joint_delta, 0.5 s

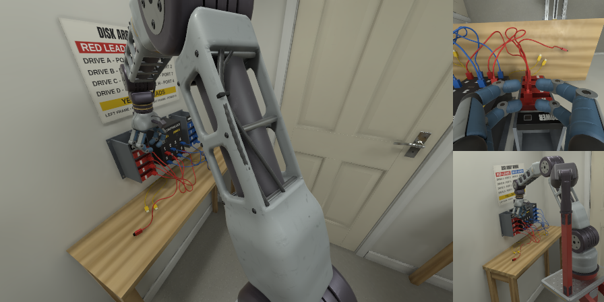R joints 1 25 88 3 62 -115, 877 3 1105, 9 4 -100, -40 92 0, 21, tips 18 -19 130, 18 18 131, -18 18 131, -18 -18 131. Torso joints 419. Base. Camera 277 131 1414, 65 -56 -51, -65 -76 0

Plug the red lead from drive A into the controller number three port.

R427456567487507417499t500500500i500500500m500500500r500500500
